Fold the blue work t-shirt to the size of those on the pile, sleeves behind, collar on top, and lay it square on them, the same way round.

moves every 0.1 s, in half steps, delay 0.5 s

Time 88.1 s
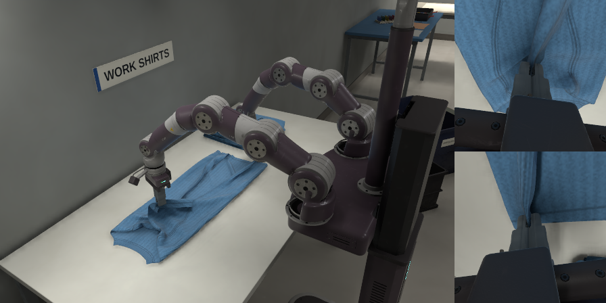C530 R525718602521597486419525553005e549612580 L433705515500600500558500419005e485610489

R500504500 L496522502500508500500
R500504500 L498520502500506502500
R500502500 L498514502500504502500
L500506500
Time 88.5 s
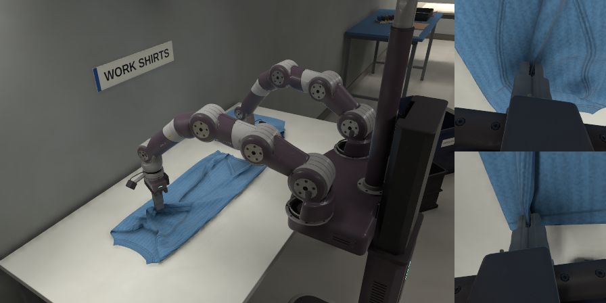C530 R524720602522596485420527553005e548614581 L430711518500600500552500415005e483618491

hold
hold
hold
hold
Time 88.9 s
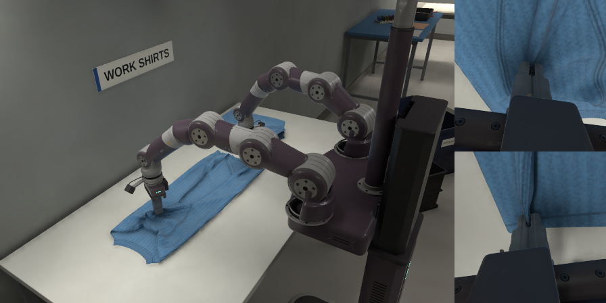C530 R523721603523596485420528553005e547616581 L429717519500600500546500411005e481623491

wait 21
R498498500502500504532 L496498500502502502531
R496498504504502506500 L492500502504502504500
R494496504504502508500 L490500502504500506500
R494496504504500508500 L490500500504500506500
R494496506504500508500 L490498500506500506500
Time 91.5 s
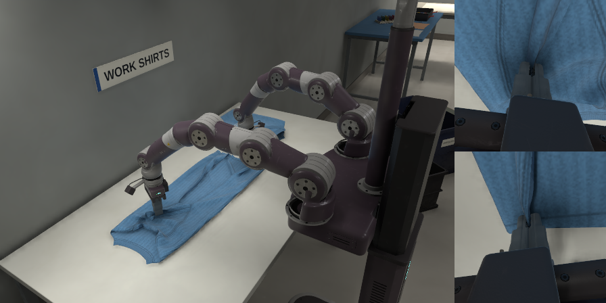C530 R523721603523596485420528553005e547616581 L429718519500600500545500411005e481624492

R492496506506500508500 L490498502506500508500
R490496506506500508500 L488498502504500508500
R488498508504500508500 L486498504504500508500
R486500512504500508500 L484498504506500510500
